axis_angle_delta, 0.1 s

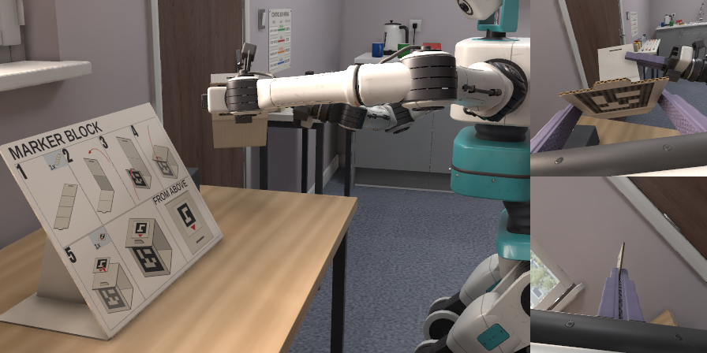R 624 98 1051, 96 14 23, 27 -57 -78, 2. L 548 332 1048, 45 -87 -19, -88 -47 2, 119. Base. Camera -16 1528 1244, 38 -89 -26, -92 -39 0

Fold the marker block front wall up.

right position: -1.3 1.2 0.5; rotation: -0.90 -0.44 -0.06 8.8; gripper: 0.0
left position: -0.3 -0.3 -1.9; rotation: 0.87 0.46 -0.18 5.9; gripper: 11.0
